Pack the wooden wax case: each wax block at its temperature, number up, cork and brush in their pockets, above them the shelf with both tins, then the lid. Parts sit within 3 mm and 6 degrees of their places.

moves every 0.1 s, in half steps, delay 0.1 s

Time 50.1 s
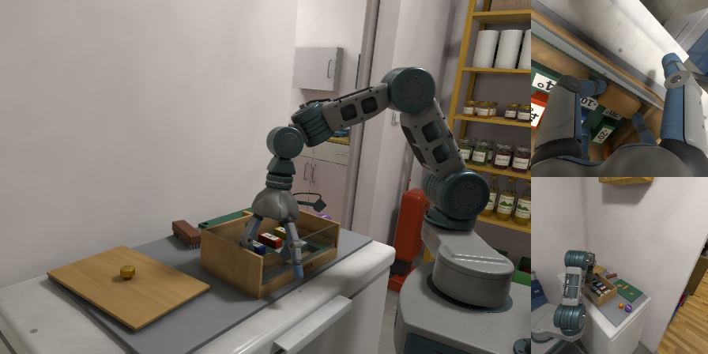C515 R511600455493599485422485440067t500458657i597500656m500544657r403500655e580504470

Rt500497500
R500500500
Rt500498500i509500495r491500496
Ri517500490r486500493
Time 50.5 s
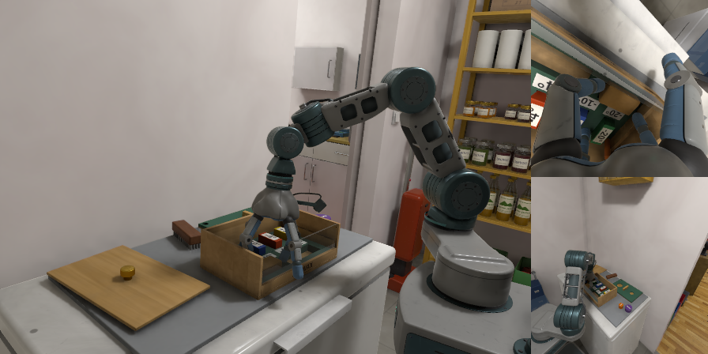C515 R511600455493599485422485440073t500455657i597500656m500547657r403500655e580504470

Ri520500487r482500489
Ri517500488r486500490
Ri512500491r487500490
R500496500
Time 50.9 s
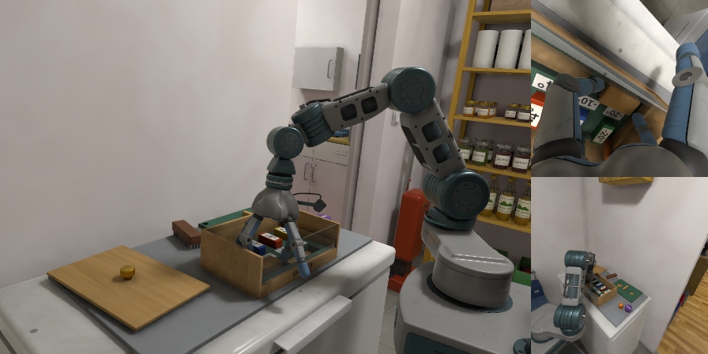C515 R511600455493599485422485440074t500453657i616500644m500547657r386500646e580504470

R502476501i504500497
R502452504501500503500r497500497
R504428505502496504500i501500499r498500498
R505416507504494505500t500493500m500507500
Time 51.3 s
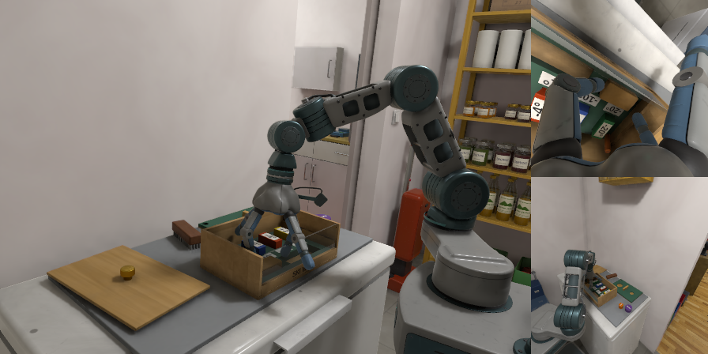C515 R511595455492599486422485440074t500453657i623500639m500547657r378500639e582502470

R499418511510486510500t500481500m500518500
R491428516515480518500t500473500m500527500
R482442520519476520500
R473456526520474521500t500489500
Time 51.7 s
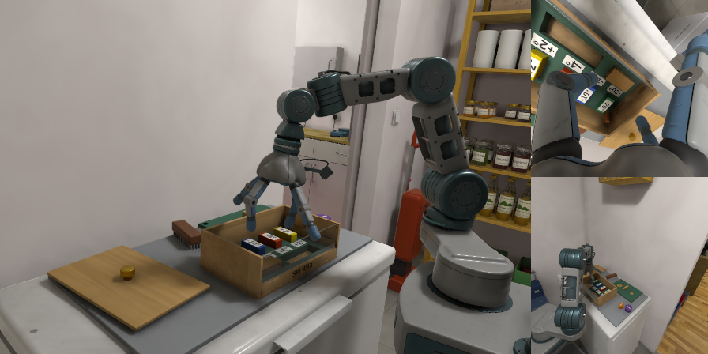C515 R511578457485598491429483432107t500436657i624500638m500562658r377500638e590497470

R466472531521474519500
R462484534522474517500
R460494535522472515500
R457500535522472515500
